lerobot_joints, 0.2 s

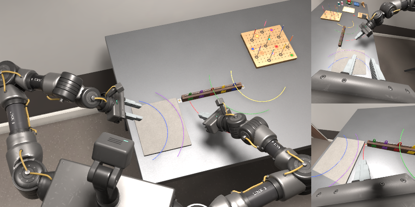R joints 90 54 -108 108 -23 1 -98, 580 -195 887, 39 67 -64, 86 -51 0, 0. L joints 91 38 -69 137 -57 -11 -61, 436 29 1055, 28 -76 -59, -94 -34 0, 40. Torso joints 665. Base. Camera -308 -214 2483, 48 12 -87, 26 -96 2
{"right_j1.pos": 89.7, "right_j2.pos": 53.9, "right_j3.pos": -107.6, "right_j4.pos": 108.4, "right_j5.pos": -23.0, "right_j6.pos": 1.0, "right_j7.pos": -97.9, "right_grip.pos": 0, "left_j1.pos": 90.8, "left_j2.pos": 38.0, "left_j3.pos": -69.5, "left_j4.pos": 137.1, "left_j5.pos": -57.1, "left_j6.pos": -11.5, "left_j7.pos": -60.7, "left_grip.pos": 36, "t1.pos": 665.1, "forward.pos": 0.0, "left.pos": 0.0, "turn_left.pos": 0.0}

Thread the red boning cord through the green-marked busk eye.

{"right_j1.pos": 85.9, "right_j2.pos": 49.6, "right_j3.pos": -107.2, "right_j4.pos": 103.1, "right_j5.pos": -20.5, "right_j6.pos": -2.9, "right_j7.pos": -96.9, "right_grip.pos": 0, "left_j1.pos": 90.8, "left_j2.pos": 37.9, "left_j3.pos": -69.5, "left_j4.pos": 137.2, "left_j5.pos": -57.1, "left_j6.pos": -11.5, "left_j7.pos": -60.6, "left_grip.pos": 36, "t1.pos": 665.4, "forward.pos": 0.0, "left.pos": 0.0, "turn_left.pos": 0.0}
